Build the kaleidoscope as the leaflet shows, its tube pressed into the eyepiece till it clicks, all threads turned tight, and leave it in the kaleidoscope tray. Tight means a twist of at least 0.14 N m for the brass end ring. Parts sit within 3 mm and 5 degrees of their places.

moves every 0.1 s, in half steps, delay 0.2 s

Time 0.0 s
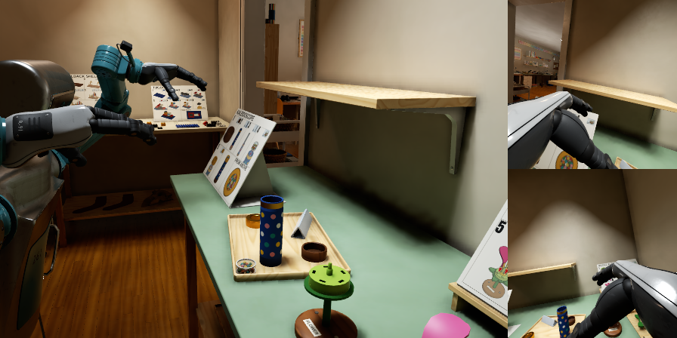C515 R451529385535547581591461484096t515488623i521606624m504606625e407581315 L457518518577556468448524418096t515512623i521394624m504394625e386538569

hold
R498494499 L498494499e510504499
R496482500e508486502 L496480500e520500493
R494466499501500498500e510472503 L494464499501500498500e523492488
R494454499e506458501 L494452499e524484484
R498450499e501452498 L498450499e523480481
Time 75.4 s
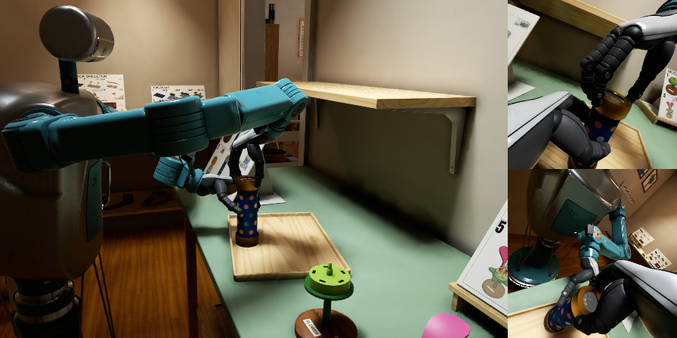C515 R497567474500600499435501576051t515513624i521579625m504579625e470525409 L497585474560546435427499432042t518482624i521426625m504424626e440572559

R503502502500606500500
R503500502502600501500e460464453 Le500500496
R503500502502592501500e464446474
R503500502500586500500
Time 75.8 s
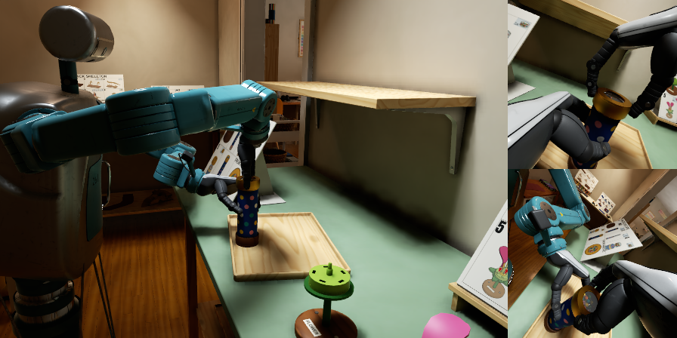C515 R498567474500600499508501600051t516513624i521579626m504579625e461521392 L498585474560546435427499432042t518482624i521425625m504424626e440572559

R503500502500584500500
R504502500502586501500
R505502499500592500500e507476527
R505500499500598500500
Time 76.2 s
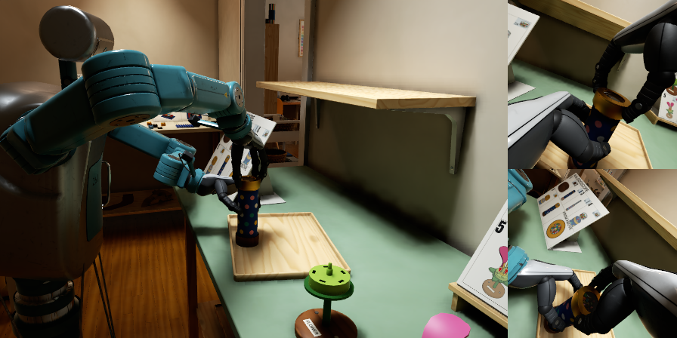C515 R498567475499600500565501576051t515513624i521578626m504579625e455510389 L498585474560546435427499432042t518482624i521425625m504424626e440572559

R505500499500602500500
R505500499500604500500
R505500499498598499500e520466588
R504500498497586501500
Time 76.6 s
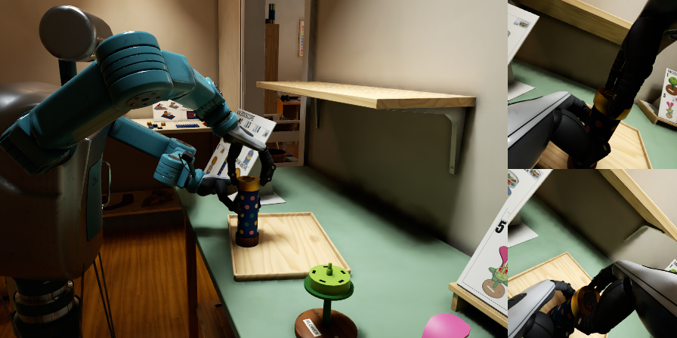C515 R499567474499600501600501504051t516513624i521578626m504579625e459502403 L498585474560546435427499432042t518482624i521425625m504424626e440572559

R501500498500560500500t500520497i500489498
R501500498500528500500
hold
hold
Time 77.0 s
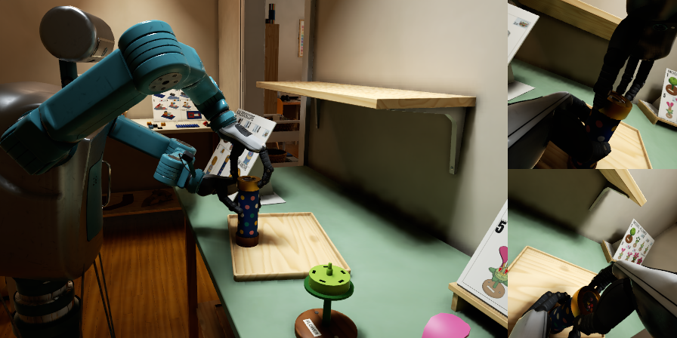C515 R499567474500600501592500461051t515513624i521578625m504579625e461498414 L498585474560546435427499432042t518482624i521425625m504424626e440572559

R502500501500502500500
R501500498500512500500
R501500498499524502500
R501500498499530502500e502492529
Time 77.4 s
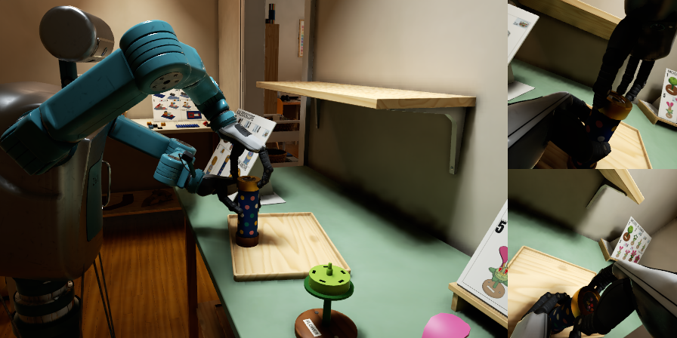C515 R499567474500600500591500459051t515513624i522578625m504579625e461498415 L498585474560546435427499432042t518482624i521425625m504425626e440572559

R501500498502532501500
R501500498500532500500
R501500498500532500500
R501500498499532502500t504520497
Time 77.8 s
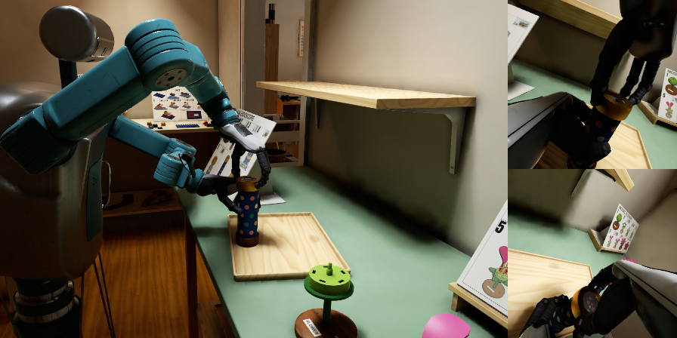C515 R499567474500600501580501440051t513513624i522578625m504579625e462497420 L498585474560546435426500432042t518482624i521425625m504424626e440572559

R499500497499532502500
R499500497500532500500
R499500497500532500500
R501500498500532500500t506521497
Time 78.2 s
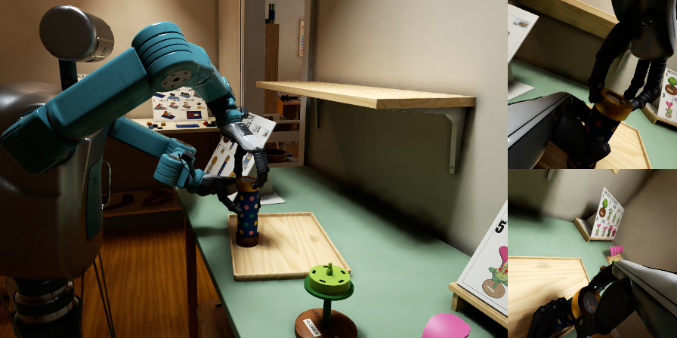C515 R499567473499600500564501423051t513512624i522577625m504579625e463498425 L498585474560546434426500432042t518482624i521426625m504424626e440572559

R501500498500530500500
R501500498499524502500
R499500497499516502500
R498500499500512500500t508521497i498491499e498496511 Lt501477495m500510497
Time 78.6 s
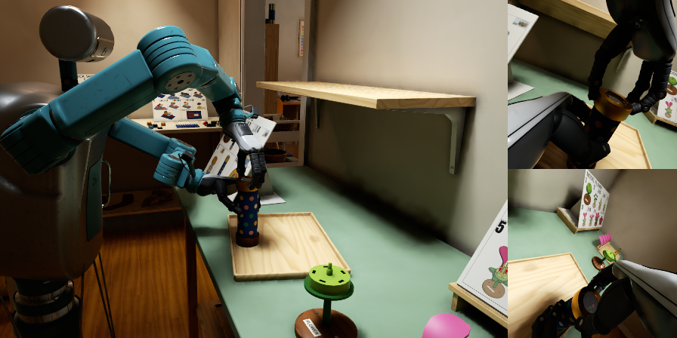C515 R499567473500600501546501411051t512512624i522577625m504579625e464499430 L498585474560546434426499433042t517482624i521425625m504424626e440572559

R500500500500496500500 L500500500500500500500
hold
hold
hold
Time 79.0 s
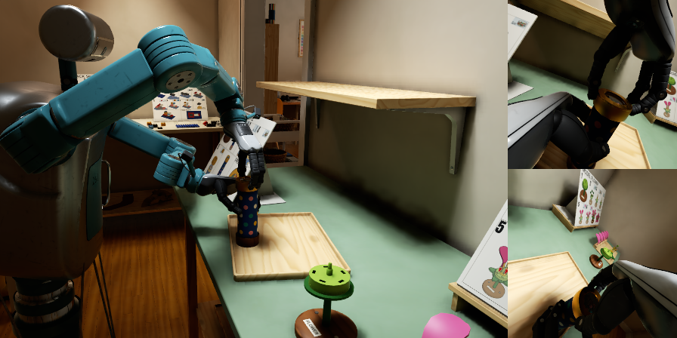C515 R499567473499600500545500411050t514513624i522577625m504579626e464499431 L498585474559546434425500433042t516482624i521425625m504424626e440572559

hold
Rt504512499i499495499m500496499 Lt501487498i499508499m500506499
Rt500501500i500499500m500499500 Lt500499500i500501500m500501500
Rt500499500i500501500m500501500 Lt500501500i500499500m500499500
Rt500499500i500502500m500502500 Lt500501500i500499500m500499500
Rt501499500i500502500m500503500 Lt500501500i500498500m500498500
Rt501498500i500503500m500503500 Lt500502500i500498500m500498500
Rt501495500i500507500m500505500 Lt499507500i500493500m500493500
Rt501495500 Lt499506500m500495500
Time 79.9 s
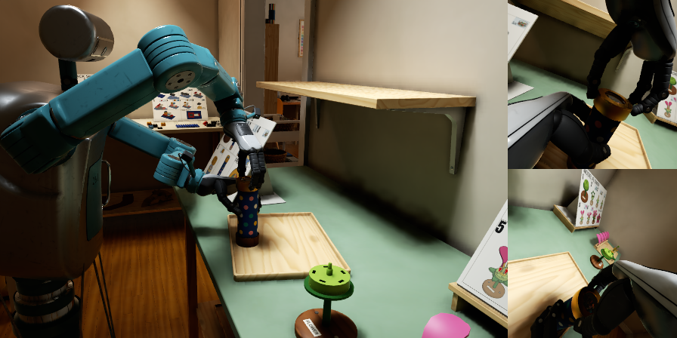C515 R499567473499600500545500411056t514510624i522580625m504582626e464499431 L498585474559546434426499433048t516485624i522422626m504421626e440572559

Rt501498500 Lt499504500m500497499
Rt501501500i499501500
hold
Rt500501500 Li499500500
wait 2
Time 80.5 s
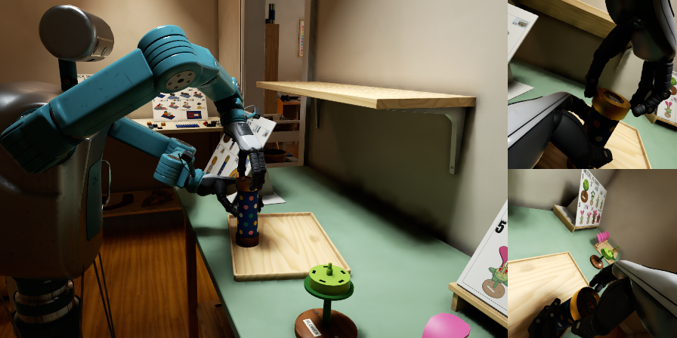C515 R499567473499600500545501410065t515507624i521586625m504586626e464499431 L498585474559546434426499433059t515490624i521416626m504416625e440572559

Lt500499500
hold
L502500501
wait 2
L499502502
hold
R500498500t500498500i500502500m500502500 L499500502t500503500i500498500m500497500
R500482500t500493500i500508500m500508500 L488498512t500508500i500492500m500492500
